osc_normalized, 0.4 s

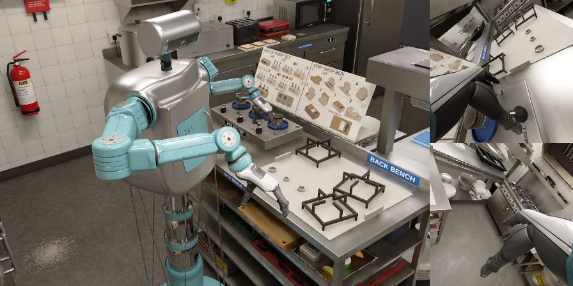R 491 -283 319, 0 0 -100, 100 0 0, 96, tips 15 -12 123, 21 106 124, 4 106 125. L 155 590 123, 0 0 -100, -99 13 0, 71, tips 15 12 123, 16 -106 124, 6 -43 78. Base. Camera 817 -1127 1006, -43 77 -47, 89 46 -5

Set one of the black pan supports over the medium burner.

[0.000, 0.000, 0.000, 0.000, 0.000, 0.000, -1.00, 0.000, 0.000, 0.000, 0.000, 0.000, 0.000, 0.000, 0.000, 0.000, 0.053, -0.053, 0.046, 0.000, 0.000, -0.021, -0.16, 0.000, -0.068, 0.010, -0.003, 0.101, 0.009, 0.000, -0.005, -0.012, 0.000, 0.000, 0.000]
